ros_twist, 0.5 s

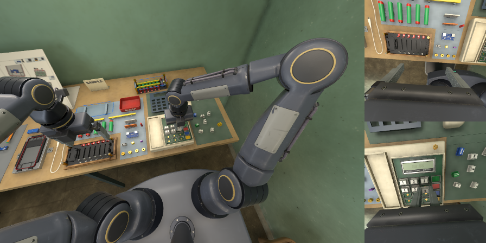R 354 -64 65, 0 0 -100, 2 -100 0, 17. L 301 265 178, 0 0 -100, 0 -100 0, 110. Base. Head -12 57. Camera 40 -14 607, 53 -11 -84, -20 -98 0

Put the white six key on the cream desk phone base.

right_twist: {linear: {x: 0.001, y: -0.001, z: -0.024}, angular: {x: 0.00, y: 0.00, z: -0.02}}
right_gripper: {position: 0.015}
left_twist: {linear: {x: 0.000, y: 0.000, z: 0.000}, angular: {x: 0.00, y: 0.00, z: 0.00}}
left_gripper: {position: 0.110}
cmd_vel: {linear: {x: 0.000, y: 0.000}, angular: {z: 0.000}}
head: {pan: 0.00, tilt: 0.00}
